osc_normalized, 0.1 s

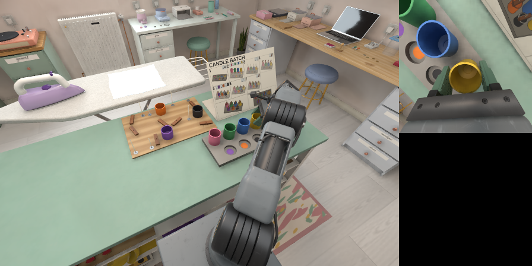R 473 -410 68, 23 41 -88, 87 -50 -1, 55. Base. Head -26 48. Camera 11 132 687, 60 -29 -74, -44 -90 0

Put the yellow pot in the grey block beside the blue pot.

[0.000, 0.000, 0.000, 0.000, 0.000, 0.000, -0.38, 0.000, 0.000, 0.000, 0.000, 0.000]
